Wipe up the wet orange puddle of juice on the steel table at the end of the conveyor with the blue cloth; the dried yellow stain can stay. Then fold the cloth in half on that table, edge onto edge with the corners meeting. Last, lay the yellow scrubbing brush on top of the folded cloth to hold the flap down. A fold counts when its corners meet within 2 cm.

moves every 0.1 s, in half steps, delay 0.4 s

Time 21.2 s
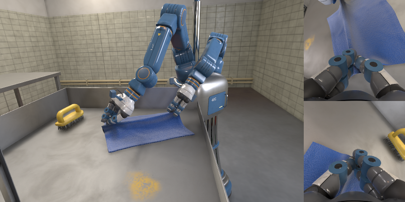C519 R458571407432569474442471576000t500498614i517506619m482507619e526476463 L522569424437573472496533594000t500507615i516496618m483490620e589507505

R516438450474500492500t500494502i498501501m502501501 L515444453468500489500t500490494
R520454444473500490500 L519460447466500489500
R520470440474500492500t500494501 L520476444469500490500
R520482440477500493500 L519484442472498491500i499507496
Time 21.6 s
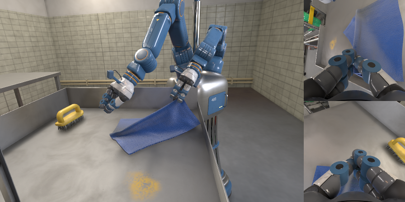C519 R461552398437567461441491580000t500499614i517504618m483505618e525467471 L525551416444568453501557582000t500505616i516496618m482490621e589496508

R516490450481498493500m502500500 L515492453477498493500m504513494
R511494466487498495500t500499500i498500500m502499499 L511494468484500494500
R505494482 L506496484490500498500
L500498496
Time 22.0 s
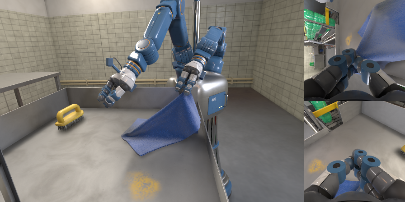C519 R465543386440562449441510580000t500495615i517505618m483506619e526466472 L529543404449559438506575566000t500504616i516495618m481490621e588498508

Rm501499500
hold
hold
hold
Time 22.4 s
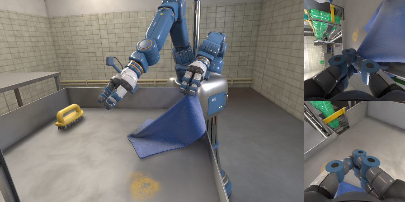C519 R467542379443559443441518579000t500494615i517504618m484505618e527468469 L531542398451554432509581558000t500504615i517495618m481490620e587506506

hold
Rt500498501i498502501m501501500
hold
Rt500499501
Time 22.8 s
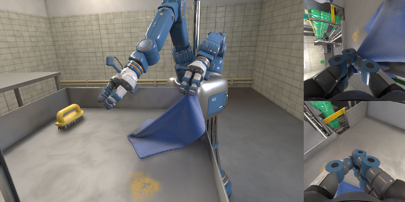C519 R467542379443559443441518579000t500494615i517504618m484505618e527468469 L531542398451554431508581558000t500504615i517495618m481490620e587507506

hold
hold
hold
hold
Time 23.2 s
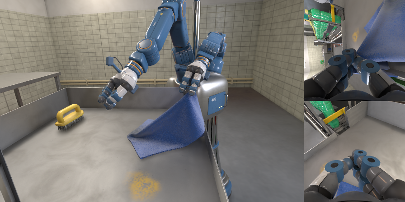C519 R467542379443559443441518579000t500492615i517504618m484504618e527468469 L531542398451554431508581558000t500504615i517495618m481490620e587506506

hold
hold
hold
hold
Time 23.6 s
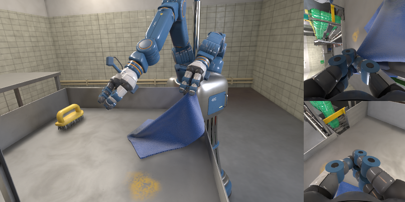C519 R467542379443559443441518579000t500493616i516505618m484504618e527468469 L531542398451554431508581558000t500504615i517495618m481490620e587506506

hold
hold
hold
hold
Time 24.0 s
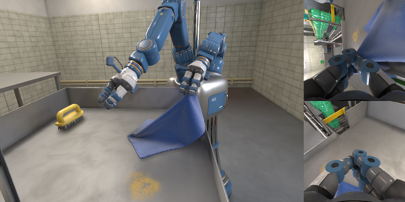C519 R467542379443559443441518579000t500493616i516505618m484504618e527468469 L531542398451554431508581558000t500504615i517495618m481490620e587506506

hold
hold
hold
hold
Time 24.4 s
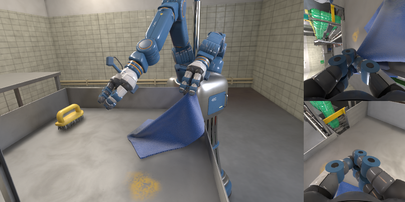C519 R467542379443559443441518579000t500493616i516505618m484504618e527468469 L531542398451554431508581558000t500504615i517495618m481490620e587506506

hold
hold
hold
hold
